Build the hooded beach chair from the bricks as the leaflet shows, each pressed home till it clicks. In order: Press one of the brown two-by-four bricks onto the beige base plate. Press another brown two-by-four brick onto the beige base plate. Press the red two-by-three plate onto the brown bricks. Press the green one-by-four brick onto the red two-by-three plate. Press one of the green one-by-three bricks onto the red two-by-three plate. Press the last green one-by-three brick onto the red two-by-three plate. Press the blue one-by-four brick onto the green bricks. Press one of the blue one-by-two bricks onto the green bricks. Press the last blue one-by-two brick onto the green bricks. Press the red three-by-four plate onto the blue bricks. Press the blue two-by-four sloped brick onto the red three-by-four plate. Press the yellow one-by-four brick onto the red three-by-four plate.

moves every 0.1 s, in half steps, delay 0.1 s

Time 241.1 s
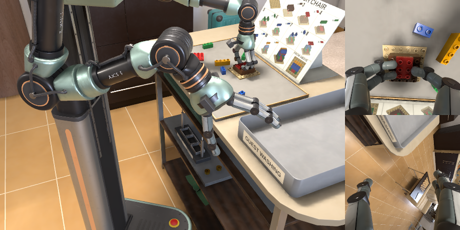C536 R532619390561577483577437489126t500425646i512574647m488574647e424600419 L564670560500600500460500592026t500525628i512482629m488482629e489590573

hold
L497502500t500493498i500505499m500505499
L499500498t500498500i500502500m500502500
L499500498t500501500i500499500m500499500
L497496500t500503499i500498499m500498499
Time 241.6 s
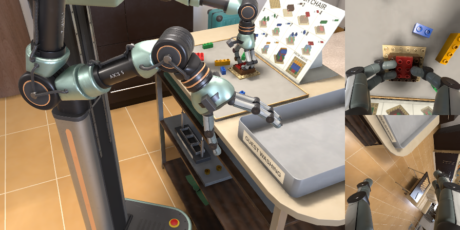C536 R533618391561577483577437489126t500425646i512574647m488574647e424600419 L564670561500600500460500592025t500524629i512482630m488482630e489590574

L497482500t500504500i500496500m500496500
L499470498t500503500i500495500m500495500
L499476498i500495501m500495501
Lt500500501
Lt500499501
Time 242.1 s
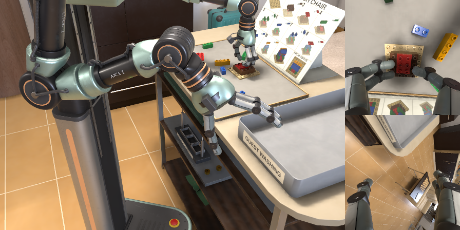C536 R533618391561577483577437489126t500425646i512574647m488574647e424600419 L564666560500600500460500592033t500528629i512477630m488477630e488588576

hold
Lt500493500i500504500m500504500
Lt500486500i500511500m500511500
L498498501i500511500m500512500
Lt500501500i500499500m500499500
Lt500501498i500501499m500501499
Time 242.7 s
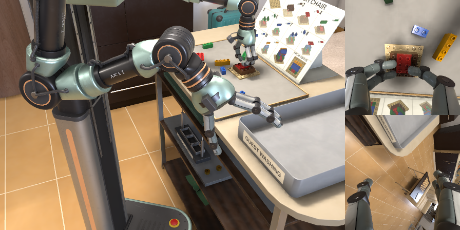C536 R533618391561577483577437489126t500425646i512574647m488574647e424600419 L564666561500600500460500592016t500516630i512483630m488483630e489588576

Lt500501500i500504500m500503500
Li500504500m500504500
Lt500496501i500504501m500504501
Lt500499500i500501500m500501500
Lt500496498i500503499m500503499
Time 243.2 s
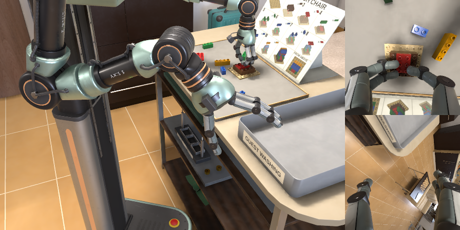C536 R533618391561577483577437489126t500425646i512574647m488574647e424600419 L564666561500600500460500592013t500516630i512486630m488486630e489588577

Lt500500499i500501500m500501500
Lt500497499i500503499m500503499
Lt500499501i500500501m500500501
Lt500498500i500501500m500501500
Lt500501501i500499501m500499501
Lt500500501
hold
L497500500
hold
L497500500
L497500500
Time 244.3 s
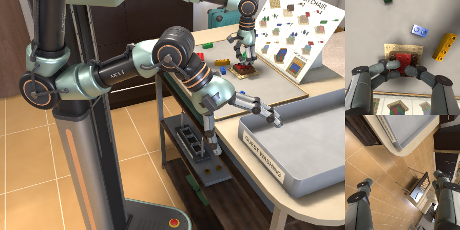C536 R533618391561577483577437489126t500425646i512574647m488574647e424600419 L564666561500600500460500592008t500513630i512488631m488488631e489588576

L497504500
L497508500
L499510498
L499512498
L499512498
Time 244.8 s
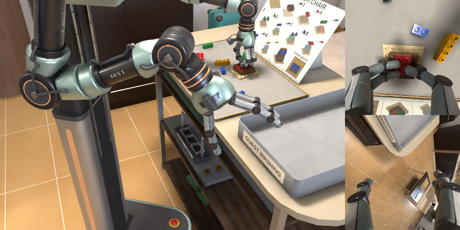C536 R533618391561577483577437489126t500425646i512574647m488574647e424600419 L564668561500600500460500592008t500513630i512488631m488488631e489589575

L499516498
L499522498i500500501m500500501
L497526500
L497530500m500498502
L496534501t500501502m500499502
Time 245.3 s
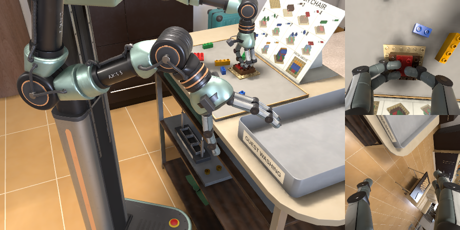C536 R532618390561577483577437489126t500425646i512574647m488574647e424600419 L564669560501600500461500592005t500512627i512490628m488490629e489589574

L497534502t500499502i500500502m500500502
L497528502t500498502i500500502m500500502
L495502504t500498502i500500502m500500502
L495476506
L496474505
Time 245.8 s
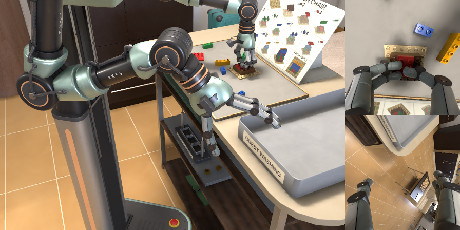C536 R532619390561577483577437488126t500425646i512574647m488574647e424600419 L564669560501600500461500592001t500509626i512491628m488491628e489590574

Lt500504502i500497502m500497502
hold
Lt500503502
hold
L500498500
